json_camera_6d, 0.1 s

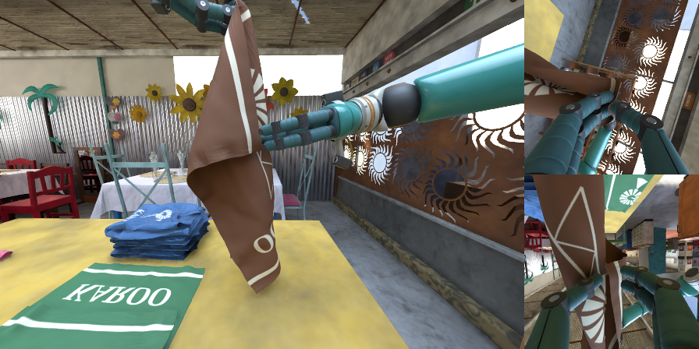R 11 -59 281, -96 26 -10, 15 18 -97, 24, tips 0 -21 145, 12 20 146, -12 20 146. L -44 -255 273, 89 32 34, 30 -95 9, 0, tips 0 3 146, 12 -5 147, -12 -5 148. Base. Head 0 10. Camera 1098, 0 -98 -17
{"right": {"position": [0.011, -0.059, 0.281], "rotation": [0.229, 0.950, 0.210, 0.152, 0.178, -0.972], "gripper": 0.024, "thumb": [0.000, -0.021, 0.145], "index": [0.012, 0.020, 0.146], "middle": [-0.012, 0.020, 0.146]}, "left": {"position": [-0.044, -0.255, 0.273], "rotation": [-0.351, -0.025, 0.936, 0.304, -0.949, 0.088], "gripper": 0.000, "thumb": [0.000, 0.003, 0.146], "index": [0.012, -0.005, 0.147], "middle": [-0.012, -0.005, 0.148]}, "base": [0.000, 0.000, 0.000], "head": [0.000, 0.174]}

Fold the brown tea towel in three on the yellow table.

{"right": {"position": [0.008, -0.059, 0.280], "rotation": [0.228, 0.949, 0.216, 0.179, 0.177, -0.968], "gripper": 0.025, "thumb": [0.000, -0.022, 0.145], "index": [0.012, 0.021, 0.146], "middle": [-0.012, 0.021, 0.146]}, "left": {"position": [-0.044, -0.255, 0.273], "rotation": [-0.351, -0.026, 0.936, 0.304, -0.949, 0.088], "gripper": 0.000, "thumb": [0.000, -0.024, 0.128], "index": [0.012, 0.015, 0.136], "middle": [-0.012, 0.019, 0.135]}, "base": [0.000, 0.000, 0.000], "head": [0.000, 0.174]}
